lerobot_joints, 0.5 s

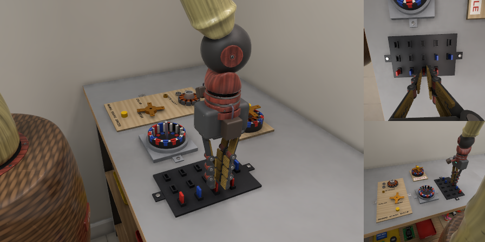R joints 2 10 38 107 1 25 72, 481 -13 43, 0 0 -100, 97 26 0, 14. Torso joints 261. Camera 335 -479 471, 13 85 -51, 99 -16 -1
{"j1.pos": 1.9, "j2.pos": 9.9, "j3.pos": 38.0, "j4.pos": 106.7, "j5.pos": 0.5, "j6.pos": 25.2, "j7.pos": 72.5, "grip.pos": 11, "t1.pos": 260.6}

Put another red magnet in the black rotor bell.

{"j1.pos": 1.8, "j2.pos": 10.1, "j3.pos": 38.1, "j4.pos": 106.7, "j5.pos": 0.4, "j6.pos": 25.0, "j7.pos": 72.6, "grip.pos": 0, "t1.pos": 260.6}
